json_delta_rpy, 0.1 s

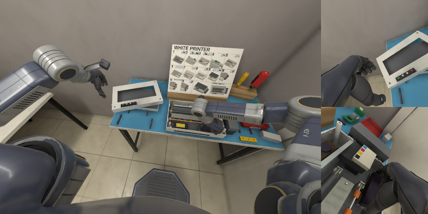R 428 -234 841, -1 0 -100, 2 -100 0, 71, tips 15 -12 123, 15 105 124, 7 44 74, -10 40 65, -22 39 59. L 441 336 1072, 4 -4 -100, -92 -38 -2, 68, tips 15 -5 124, 21 -88 126, 3 -88 126, -12 -88 122, -27 -90 109. Base. Camera 107 12 1432, 59 9 -80, 15 -99 0

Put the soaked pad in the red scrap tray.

{"right": {"grip": 0.58, "thumb": {"thumb_x": 0.0, "thumb_y": 4.0, "thumb_z": 0.0}, "index": {"index_x": 0.0, "index_y": -4.5, "index_z": 0.2}}}
